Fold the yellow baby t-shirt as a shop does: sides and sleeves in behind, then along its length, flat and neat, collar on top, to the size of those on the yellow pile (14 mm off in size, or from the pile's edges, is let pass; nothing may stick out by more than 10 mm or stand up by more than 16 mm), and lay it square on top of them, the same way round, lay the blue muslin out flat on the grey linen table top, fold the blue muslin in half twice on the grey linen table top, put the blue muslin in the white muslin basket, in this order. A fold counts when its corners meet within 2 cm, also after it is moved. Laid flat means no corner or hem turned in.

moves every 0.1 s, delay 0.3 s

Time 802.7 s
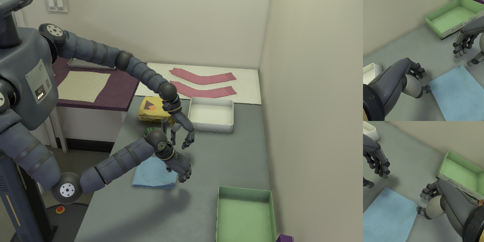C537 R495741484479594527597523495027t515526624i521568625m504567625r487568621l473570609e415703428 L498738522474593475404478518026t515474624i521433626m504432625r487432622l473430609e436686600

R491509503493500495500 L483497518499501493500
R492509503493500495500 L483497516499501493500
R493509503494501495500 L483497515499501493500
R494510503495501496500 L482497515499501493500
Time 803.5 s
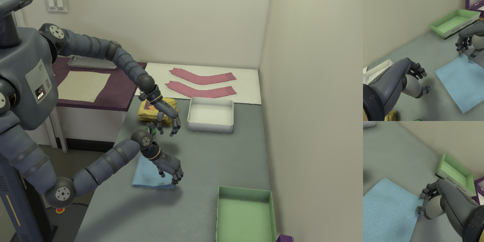C537 R489749486494599509599507490027t515526624i521568625m504567625r487568621l473570609e409709429 L485735537495596473402500521026t515474624i521433626m504432625r487432622l473430609e420685622

R496509501498500498500 L479498511499502493500
R498508501498500498500 L480498510499502493500e481490515
R499507500498500498500 L482499508500501494500
R499506500498500499500 L487499505500500496500
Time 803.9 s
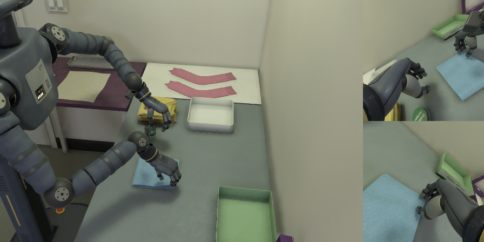C537 R487753487498600504599503490027t515526624i521568625m504567625r487568621l473570609e407711430 L476734542506596473403512522026t515474624i521433626m504432625r487432622l473430609e410683630

R499504500 L491499503500500498500
hold
Rt500504500i500499500r500495500l500495500 L499500500
Rt500509498i499496499m500498500 L500500500500500500500
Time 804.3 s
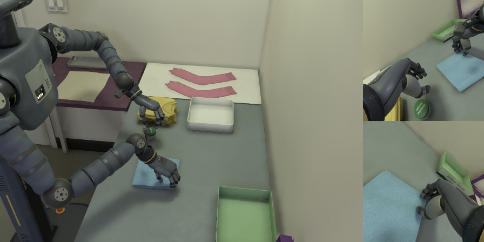C537 R487756487500600502599500489027t515526624i521568625m504567625r487568621l473570609e406712430 L469734545513595472405520523026t515474624i521433626m504432625r487432622l473430609e402680635

Rt501514496i499493498m500497499
Rt501510498i500494499r500498500l500498500
Rt499492502i500504501m500502501r500504500l500505500
R500500499r500505500
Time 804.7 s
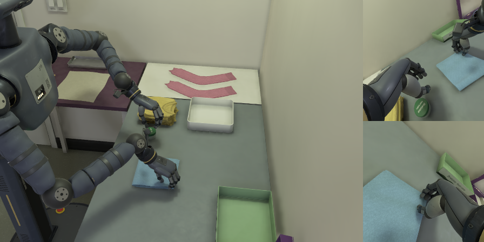C537 R487756487500600502599500489019t516532623i521565625m504566625r487564621l472565609e406712430 L469734546514595472405520524026t515474624i521433626m504432625r487432622l473430609e401679635

Ri500505501m500502501
R500502500
R500503500
R500503500
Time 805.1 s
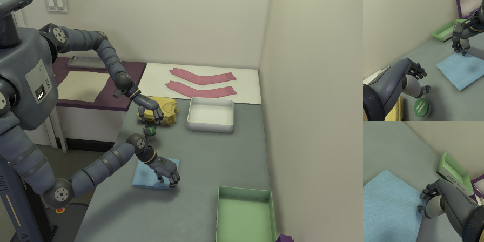C537 R487756487500600502599500489023t515528624i521567625m504567625r487567621l472569609e406712430 L469734546514595472405520523026t515474624i521433626m504432625r487432622l473430609e401679635

R500502500
R499503500
R499503500
R500503500
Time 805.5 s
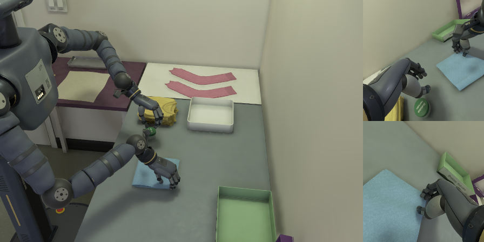C537 R487757487500600502599500489026t515526624i521567625m504567625r487568621l472570609e406712431 L469734546514595472405520523026t515474624i521433626m504432625r487432622l473430609e401679635

R500504500
hold
hold
R499501500500500500500m500501501 L498501500500500499500
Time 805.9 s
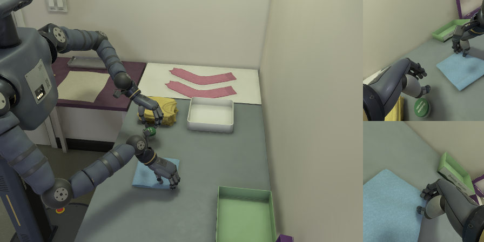C537 R487758487500600502599500489025t515526624i521567625m504567625r487568621l472570609e406712431 L469734546514595472405520523026t515474624i521433626m504432625r487432622l473430609e401679635

R499499500t501500500i501501501 L494501502500500498500
R499494500500499501500 L490501504500500497500
R499490500500498501500 L487500505500500496500
R499488501500496500500 L484500505499500496500
R499488502500494500500 L483501506499500495500
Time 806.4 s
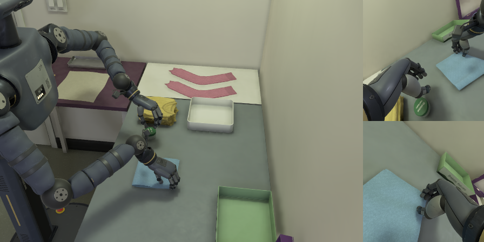C537 R487758487501600502599500489026t515526624i521567625m504567625r487568621l472570609e405713431 L467734546515595472405522524026t515474624i521433626m504432625r487432622l473430609e400679636

R498489503500490499500i499499499 L483501505500501495500
R497490505501486499500 L484501505500500495500
R496491507501484500500 L484501505500500495500
R496491509501484500500 L484501505500500495500
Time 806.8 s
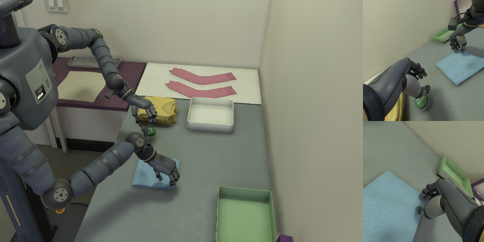C537 R486753488500600501600500495026t515526624i522568626m504568626r487568621l472570609e406711429 L461734548521593472407528523026t515474624i521433626m504432625r487432622l473430609e394677639

R495492510500485500500 L485501505500500495500
R494493511500485500500 L485502505500500495500
R494494512501484499500 L485502505500500495500
R495495511501484499500 L485502504500499495500
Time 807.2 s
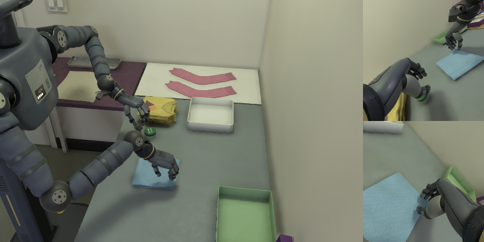C537 R485749491500600502598499518026t515526624i521567625m504568626r487568621l472570609e407709424 L454734550528592472410535524026t515474624i521433626m504432625r487432622l473430609e388675641

R495496510501485500500e506491494 L485501503500500494500
R495498509501485500500 L485502503499500494500
R495500509500485500500 L484502503500500495500
R496500509500485500500 L484502503500500495500
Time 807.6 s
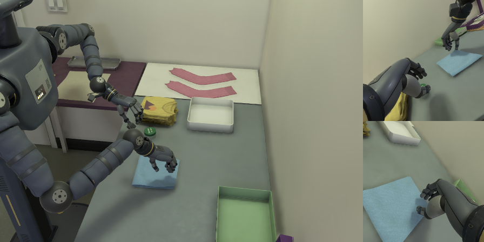C537 R482746496501600503591498541026t515526624i521567625m504568626r487568621l472570609e409706422 L448735553536589472413543523026t515474624i521433626m504432625r487432622l473430609e384673643

R496500508500485500500 L484502503500499495500
R496499507500485499500 L485503503500499495500
R496499508501485499500 L485503502500500495500
R496500508501486500500 L484504503500500495500e496502499
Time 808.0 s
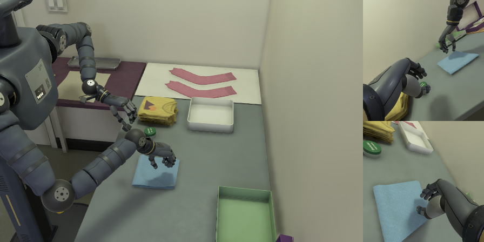C537 R480746500500600503579498561026t515526624i521567625m504568626r487568621l472570609e412703421 L441735554543585471417550523026t515474624i521433626m504432625r487432622l473430609e380672643

R497500507500486500500 L484504503500499495500e498503499
R497500507500485500500 L485504503500499495500e495504499
R497500507500487500500 L487504502500500495500
R497500506500489499500 L488504502501500496500
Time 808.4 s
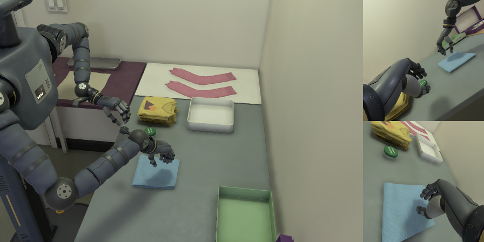C537 R478746503500600504563497578026t515526624i521567625m504568626r487568621l472570609e414700420 L434737555550582472421557522026t515474624i521433626m504432625r487432622l473430609e378672644

R497500505500491499500 L491503501501500497500
R498500503500494500500 L494501500500500498500
L497500500
hold
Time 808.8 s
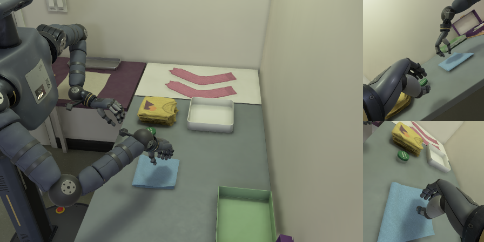C537 R477746506500600503546497589026t515526624i521567625m504568626r487568621l472570609e417698422 L429738556556578473425562522026t515474624i521433626m504432625r487432622l473430609e375674643

hold
hold
hold
hold
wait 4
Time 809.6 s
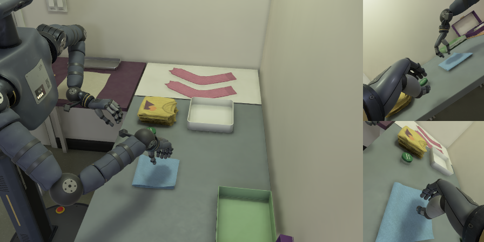C537 R477746507500600503541497591026t515526624i521567625m504568626r487568621l472570609e418698422 L427738556558577473426564522026t515474624i521433626m504432625r487432622l473430609e375674643

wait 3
R500502500t500491500i500509500m500508499r500509500l500509500
R500504500t500483500i500518500m500516499r500516500l500517500
R500506500t500477500i500524500m500523499r500517501l500520499
R500506499i500517500m500517500r500516500
R500506499499500500500r500510500l501505499
R500505500l500503499
R500505500l500502499
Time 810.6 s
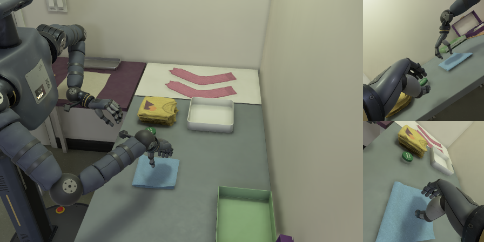C537 R477747507500600503541497591058t515511625i521584625m504583625r487582622l472587609e417699422 L427738556558577473426564522026t515474624i521433626m504432625r487432622l473430609e375674643

R500505500
R500506500
R499506500
R499505500
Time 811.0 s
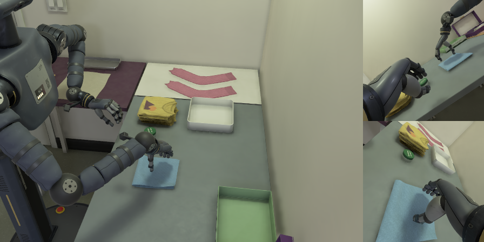C537 R477750507500600502541498591076t515502624i521592625m504592625r487592622l472593608e417699423 L427738556558577473426563522026t515474624i521433626m504432625r487432622l473430609e375674643

R500505499499499500500
R500506499
R500505500
R500505500
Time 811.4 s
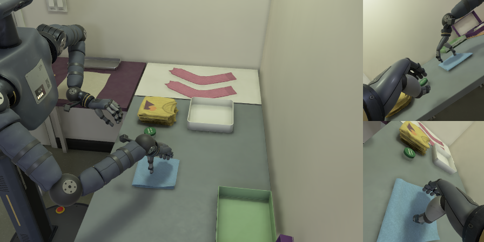C537 R476752507500600502541498591076t515501624i521592625m504592625r487592622l472594607e416700423 L427738556558577473426563522026t515474624i521433626m504432625r487432622l473430609e375674643

R500505500
R500506499
R500506499
hold
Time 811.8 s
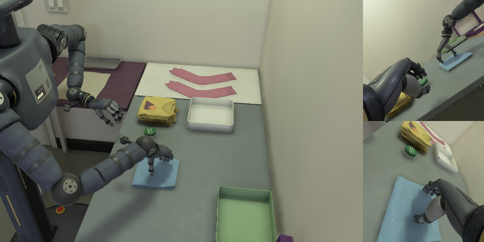C537 R477755507500600501541499591076t515501624i521592625m504592625r487592622l472594607e416701424 L427738556558577473426563522026t515474624i521433626m504432625r487432622l473430609e375674643

hold
hold
R500500500
R500501500
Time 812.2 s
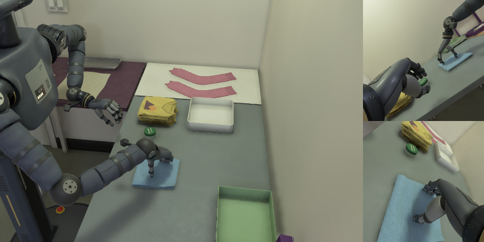C537 R477757506500600502541499591076t515501624i521592625m504592625r487592622l472594607e416701425 L427738556558577473426563522026t515474624i521433626m504432625r487432622l473430609e375674643

R500502500
hold
R500501500
R500502500
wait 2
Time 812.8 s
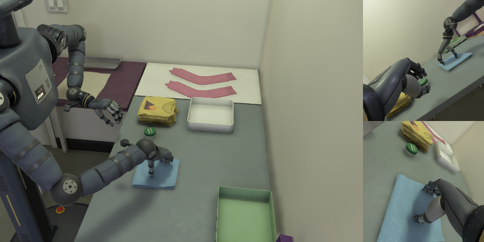C537 R477758507500600501541499591076t515501624i521592625m504592625r487592622l472594607e416701425 L427738556558577473426563522026t515474624i521433626m504432625r487432622l473430609e375674643

hold
R500501500499501500500
R499501500499503500500
R498501500500506500500
R498502500500509500500
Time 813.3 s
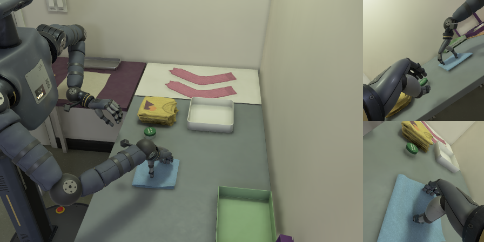C537 R477758507500600502541499591076t515501624i521592625m504592625r487592622l472594607e416702425 L427738556558577473426564522026t515474624i521433626m504432625r487432622l473430609e375674643

R497502501500511500500
R496502501500513500500
R496502501500514501500
R496502500499514501500
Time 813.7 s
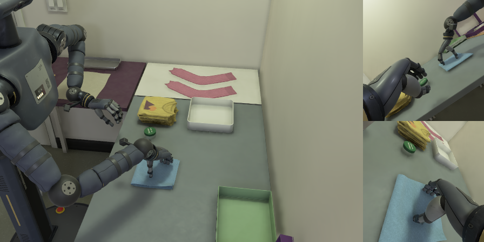C537 R476758507500600501548499588076t515501624i521592625m504593625r487592622l472594607e414703425 L427738556558577473426564522026t515474624i521433626m504432625r487432622l473430609e375674643

R495503501499513500500
R495503501500513500500t500499500m500499501
R494503500500514500500
R494503500499514500500
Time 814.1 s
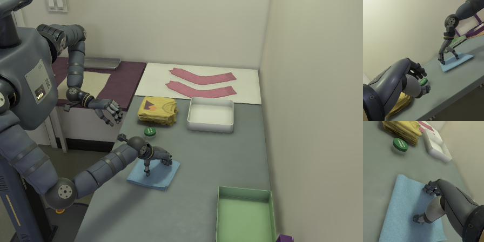C537 R474758507500600501565499576076t515502624i521593625m504593625r487592622l472594607e410706425 L427738556558577473426564522026t515474624i521433626m504432625r487432622l473430609e375674643

R494503500499514501500t501500500
R494503501500513501500t502500500i501499501
R493503501500513501500
R493503500499513501500m499498500
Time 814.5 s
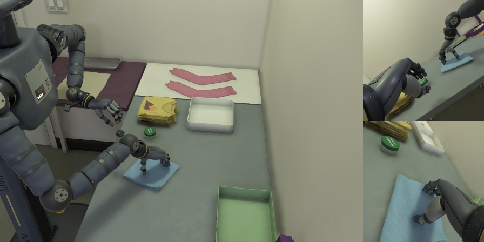C537 R472758508501600501579498562077t514501624i521593625m504593626r487592622l472594607e406711427 L427738556558577473426564522026t515474624i521433626m504432625r487432622l473430609e375674643

R493503500499513500500i500499500
R492503501499513500500
R492503501500513501500i500499500m500498500
R492503501500514501500
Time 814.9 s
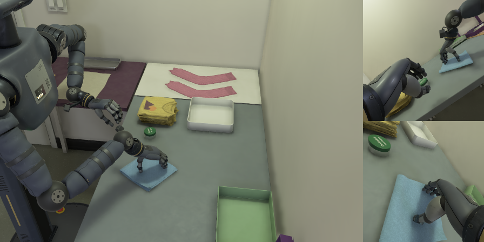C537 R470758508501600501589498545076t515502624i522593626m504593626r487592622l472594607e401715430 L427738556558577473426564522026t515474624i521433626m504432625r487432622l473430609e375674643

R492503500499514501500i500499500
R491503500499514501500
R491503501500514501500
R491503501500514500500t501499501
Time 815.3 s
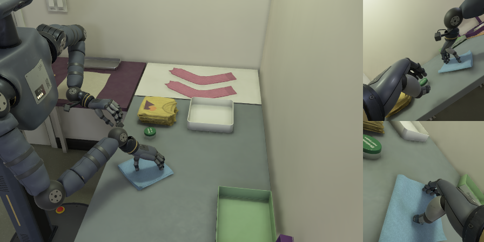C537 R467758509502600501596498526076t515501624i521592626m504592625r487592622l472594607e397719435 L427738556558577473426564522026t515474624i521433626m504432625r487432622l473430609e375674643

R490503501499514500500
R489503501499514501500
R489503501500513501500r500498500l500498501
R490503501500512501500t501506500i500497500m500498500r500495500l500495502
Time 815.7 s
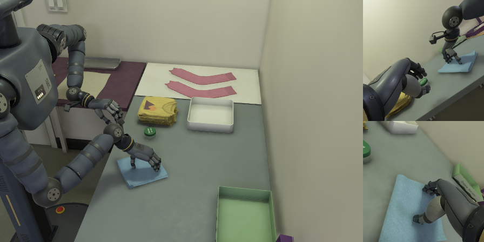C537 R463758509502600501600498506076t515501624i521592626m504592625r487592622l472594607e392722441 L427738556558577473426564522026t515474624i521433626m504432625r487432622l473430609e375674643

R490503501500512500500t501512500i499494500m500496500
R489503501499511500500t501515500i499493501
R489503502499510501500t501511500i500494500m500495500r500497500l500497500
R490503502500509500500t502505500i500495500m500495500r500494500l500495500
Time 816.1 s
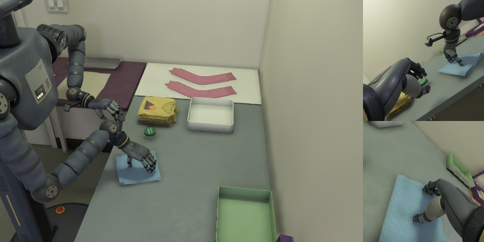C537 R459758509501600500599499486074t515502625i521591626m504592625r487590622l472592608e389724447 L427738556558577473426564522026t515474624i521433626m504432625r487432622l473430609e375674643

R490503502500508500500t501500499i500495499m500495499r500493500l500494500
R489503502499507500500t501499500i500495500m500494500r500492500l500493500
R489502501499506500500t501499500i500496500m500494500r500493500l500493500
R489502501500505501500t501499500i500497500r500494500
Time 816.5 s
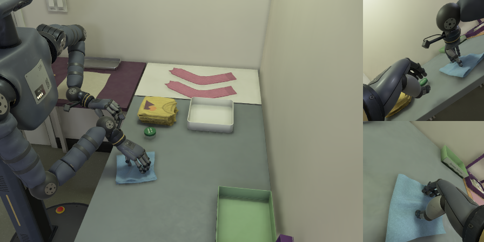C537 R455758510502600500596498471054t514516625i521585626m504586625r487585622l472586609e385726451 L427738556558577473426564522026t515474624i521433626m504432625r487432622l473430609e375674643

R489503502500505501500i500497500m500496500r500496500l500496500
R489503502500504500500t500499500r500497500l500497500
R490503502499503500500r500497500
R491503501499503500500i500498500m500498500l500498500
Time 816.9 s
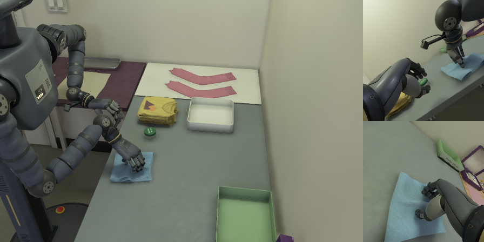C537 R451758510501600500593499462048t515517624i521580626m504580625r487576622l472578609e382727454 L427738556558577473426564522026t515474624i521433626m504432625r487432622l473430609e375674643

R492503501500502501500m500498500r500498500
R493503501500501501500i500498500m500498500l500498500
Rt500499500r500498500
Rm500498500
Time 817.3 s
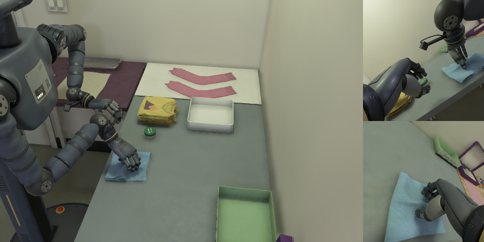C537 R447758511502600499590498457045t515517624i521578626m504577625r487572622l472575609e379727456 L427738556558577473426564522026t515474624i521433626m504432625r487432622l473430609e375674643

Ri500498500
Rt499500500l500499500
hold
Rr500499500
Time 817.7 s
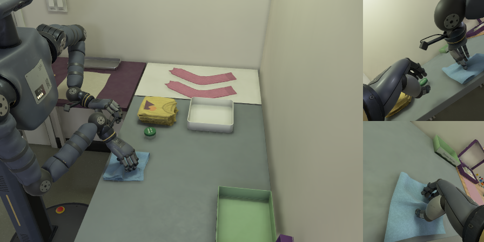C537 R445758511502600499590498456043t515518624i521577626m504575625r488570622l472572609e378728456 L427738556558577473426564522026t515474624i521433626m504432625r487432622l473430609e375674643

Rm500499500
R499502500t500498500i500501500m500501500r500502500l500502501
Rt500492501i500507500m500508501r500511500l500510501
Rt500487500i500512500m500514500r500517500l501517499
Rt500487500i500512500m500514500r500517500l501516498
Rt500489499i500510499m500511499
Rt500491499i501507499m500507499r500505499l500504499
Rt500493500
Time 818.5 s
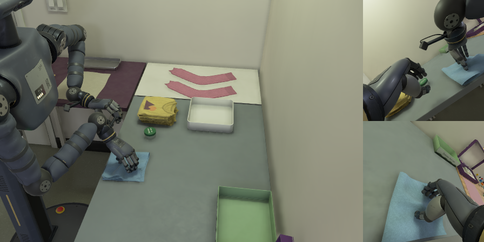C537 R445758511501600499590498456060t515510624i521585626m504585626r487583622l472586610e378728456 L427738556558577473426564522026t515474624i521433626m504432625r487432622l473430609e375674643

Rm500502500
R499502500i500501500
Ri500499500m500501501
Rt500506501i500495501m500498501r500495500l500496501
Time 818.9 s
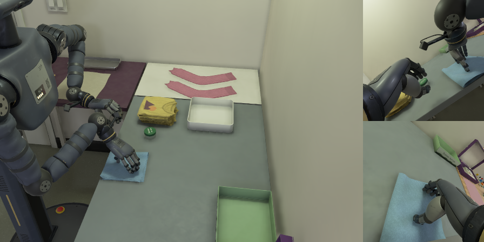C537 R445758511501600499590499456076t515502624i521593625m504593624r487591621l472592608e378728456 L427738556558577473426564522026t515474624i521433626m504432625r487432622l473430609e375674643

Rt500513501i499492501m500496501
Rt501518500i499490501m500495500
R500503500
Ri500495500m500496500r500498500l500498500
Rt500505499i500495499m500494500r500494500l500494500
R500502500t500502499r500493500l500493500
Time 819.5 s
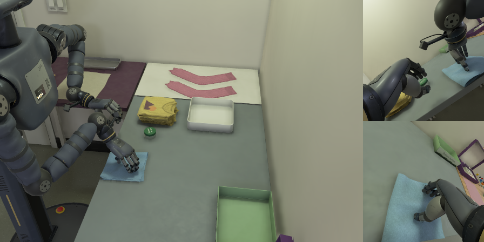C537 R445758511501600500590499456064t515509625i521586626m504590625r487586621l472588609e378728456 L427738556558577473426564522026t515474624i521433626m504432625r487432622l473430609e375674643

Ri500496500m500495500r500493500l500493500
Ri500497500m500496500r500494500l500495500
Rt500500501
Rm500497500r500497500l500498500
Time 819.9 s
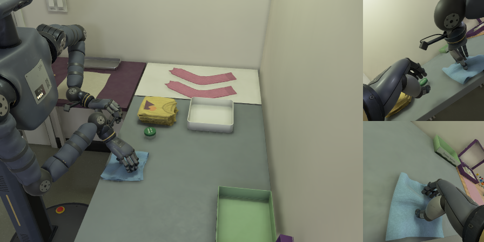C537 R445758511501600500590499456050t515517624i521580625m504585625r487581621l473582609e378728456 L427738556558577473426564522026t515474624i521433626m504432625r487432622l473430609e375674643

Rr500498500l500498500
Ri500498500m500498500r500498500l500498500
Rr500498500l500498500
Rm500498500r500498500l500498500
Rt500501500r500498500
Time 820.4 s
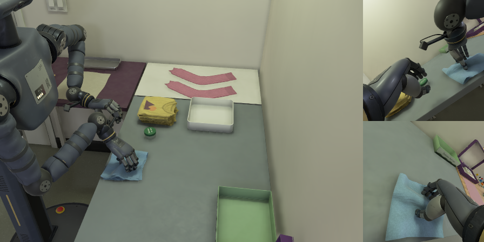C537 R445758512501600499590499456047t515517625i520578625m504580625r488574621l472576609e378728456 L427738556558577473426564522026t515474624i521433626m504432625r487432622l473430609e375674643

Ri501499500
R500501500l500499500
Ri500498500m500499500r500499500
R500500500l500499500
R500499500r500499500
R500499500t500501500m500499500r500498500l500499500
R500499500
R500498500t500502500i500499500
R500498500l500499500
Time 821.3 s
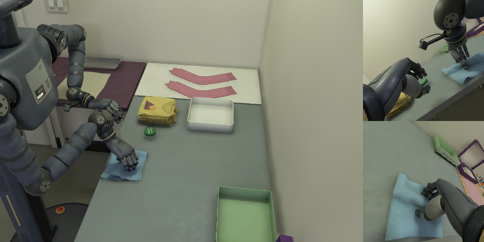C537 R445758512501600499590499456044t515517625i521575625m504577625r488572621l472573609e378728457 L427738556558577473426564522026t515474624i521433626m504432625r487432622l473430609e375674643

R500498500m500499500
R500497500t499493500i500507500m500505500r500510500l500511500
R500496499t499485499i500516500m500513500r500515501l500519499
Rt500485499m500513500l500517499
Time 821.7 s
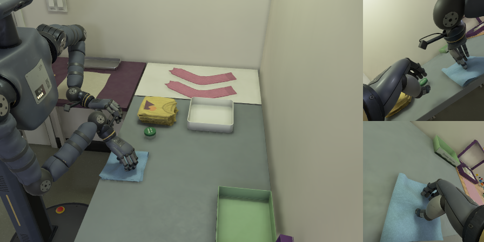C537 R445757512501600499590499456041t516519625i521574625m504576625r488570621l472573609e378728457 L427738556558577473426564522026t515474624i521433626m504432625r487432622l473430609e375674643

Rr500512500
Rt500496500
Rm500501500l501501500 Li500499500m500499500r500499500l500499500
R500498500 Lt500509500i500490500m500491500r500490500l500491500
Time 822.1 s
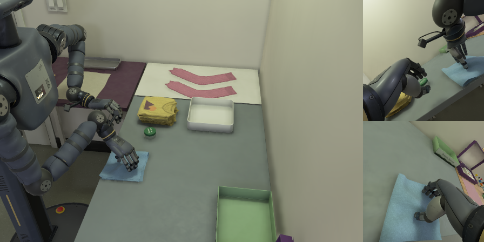C537 R445756511501600499590499456065t515507624i521588625m504587625r488583622l472590609e379728457 L427738556558577473426563522026t515474624i521433626m504432625r487432622l473430609e375674643

R500495499501499500500 Lt500517500i500482500m500483500r500487500l500483500
R500491498502497499500 L499500499500500501500t500523500i500477500m500482501r500482501l500479498
R500487497502496499500 L499500498501499501500m500484500r500484500
R500484495503496499500 L499500497501499502500r500488499
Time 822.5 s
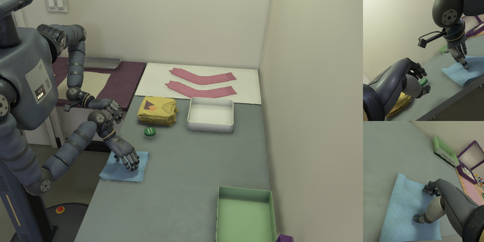C537 R445756511501600499590499456072t515503624i521590625m504590625r487590622l473591608e379728457 L427738556558577473426563522030t515476624i521430626m504430625r487430622l472427610e375674643

R500483493503496498500 L498500496501500502500
R500485491503495498500 L499500495501500502500
R500488489503494497500 L499501494501499502500
R499490486502494497500 L499501492502499502500
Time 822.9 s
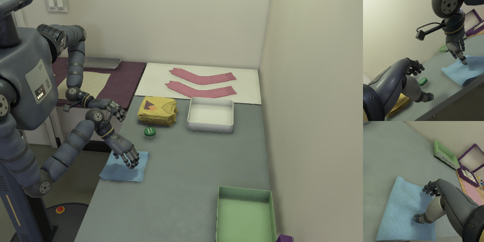C537 R445750510502600503592499461072t515503624i521590625m504590625r487591622l473591609e379728454 L427739556557578474425562522074t515498624i521408626m504409626r487409622l472406608e374675643

R499491483502494496500 L499501489502499503500
R500492479502494496500e496497470 L499502485502499503500
R500493476501494496500e495495466 L499503483502499503500
R500493473501494496500e492493465 L499504481501499504500
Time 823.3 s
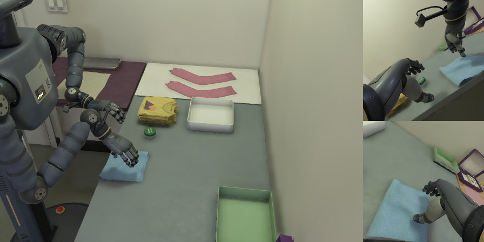C537 R445744505506600507595496469072t515503624i521590625m504590625r487591622l473591609e377728446 L426739553554580476423559523076t515499624i521408626m504408625r487407621l472406608e374678642

R499494472502494496500e489492463 L499504480501499504500
R499495471502494496500e488490462 L498505479502499503500
R499495471501494496500e487487462 L498505479502499503500
R499496472501494496500e486484462 L499505479502500503500
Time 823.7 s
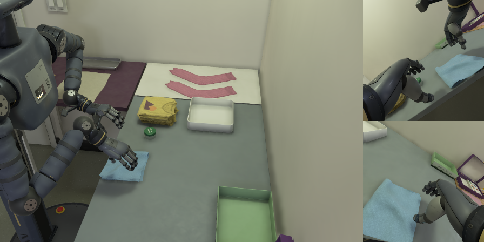C537 R445741495512599510597491478072t515503624i521590625m504590625r487591622l473591609e375726432 L425741546550584479419554523076t515499624i521408626m504408625r487407621l472406608e372686638

R499497473502495495500e486481463 L499505481502500503500
R499497474501495495500e485480465 L499506481502499503500
R499496475500496496500e486480469 L498508479501499503500
R498497475500496496500 L497509478501499503500
